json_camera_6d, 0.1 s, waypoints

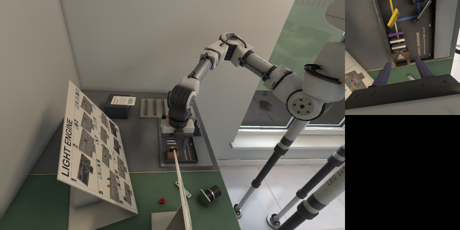R 6 123 684, -11 80 60, 98 0 17, 64. Base. Camera 1389, 10 -79 -60
{"arm": {"position": [0.006, 0.123, 0.684], "rotation": [-0.137, -0.606, 0.783, 0.985, 0.002, 0.173], "gripper": 0.064}, "base": [0.000, 0.000, 0.000]}

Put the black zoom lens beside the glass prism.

{"arm": {"position": [0.024, 0.121, 0.653], "rotation": [-0.413, -0.580, 0.702, 0.904, -0.172, 0.390], "gripper": 0.064}, "base": [0.000, 0.000, 0.000]}
